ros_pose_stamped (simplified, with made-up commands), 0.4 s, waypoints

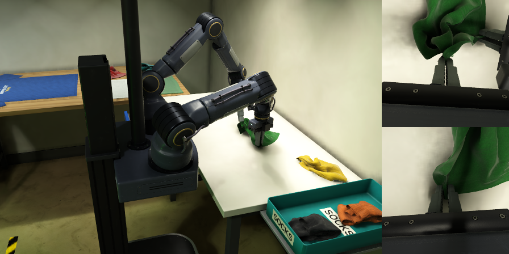R 537 107 821, 0 0 -100, 97 26 0, 9. L 499 238 887, 0 -35 -94, 0 -94 35, 2. Base. Camera -147 -1109 1568, 25 86 -44, 96 -28 1
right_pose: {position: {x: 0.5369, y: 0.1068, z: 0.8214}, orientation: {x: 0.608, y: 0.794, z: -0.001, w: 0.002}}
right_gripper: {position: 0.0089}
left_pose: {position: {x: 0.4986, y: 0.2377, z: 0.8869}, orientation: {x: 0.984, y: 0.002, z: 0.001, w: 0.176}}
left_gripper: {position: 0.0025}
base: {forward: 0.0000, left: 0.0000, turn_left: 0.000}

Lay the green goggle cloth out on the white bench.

right_pose: {position: {x: 0.5342, y: 0.0937, z: 0.8603}, orientation: {x: 0.643, y: 0.766, z: -0.001, w: 0.003}}
right_gripper: {position: 0.0041}
left_pose: {position: {x: 0.5059, y: 0.2363, z: 0.8937}, orientation: {x: 0.985, y: 0.002, z: 0.000, w: 0.172}}
left_gripper: {position: 0.0000}
base: {forward: 0.0000, left: -0.0002, turn_left: 0.000}
